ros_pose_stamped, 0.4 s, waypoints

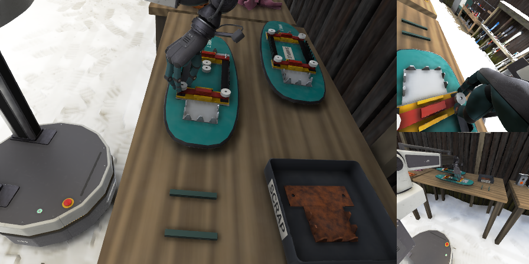R 652 -86 922, 0 0 -100, -74 -68 0, 23, tips 15 28 122, 24 66 123, 7 67 124, -8 28 65, -17 31 57. Base. Camera 705 -640 1338, 1 68 -73, 99 10 10
pose: {position: {x: 0.6518, y: -0.0862, z: 0.9215}, orientation: {x: 0.916, y: -0.401, z: -0.001, w: 0.002}}
gripper: {position: 0.0235}
thumb: {thumb_x: 0.0150, thumb_y: 0.0280, thumb_z: 0.1219}
index: {index_x: 0.0239, index_y: 0.0658, index_z: 0.1229}
middle: {middle_x: 0.0066, middle_y: 0.0671, middle_z: 0.1239}
ring: {ring_x: -0.0078, ring_y: 0.0285, ring_z: 0.0654}
little: {little_x: -0.0170, little_y: 0.0309, little_z: 0.0568}
base: {forward: 0.0000, left: 0.0000, turn_left: 0.000}

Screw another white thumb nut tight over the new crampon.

pose: {position: {x: 0.6520, y: -0.0863, z: 0.9248}, orientation: {x: 0.990, y: -0.140, z: -0.001, w: 0.000}}
gripper: {position: 0.0312}
thumb: {thumb_x: 0.0151, thumb_y: 0.0238, thumb_z: 0.1208}
index: {index_x: 0.0240, index_y: 0.0691, index_z: 0.1225}
middle: {middle_x: 0.0065, middle_y: 0.0708, middle_z: 0.1229}
ring: {ring_x: -0.0083, ring_y: 0.0285, ring_z: 0.0645}
little: {little_x: -0.0165, little_y: 0.0305, little_z: 0.0580}
base: {forward: 0.0001, left: 0.0000, turn_left: 0.000}
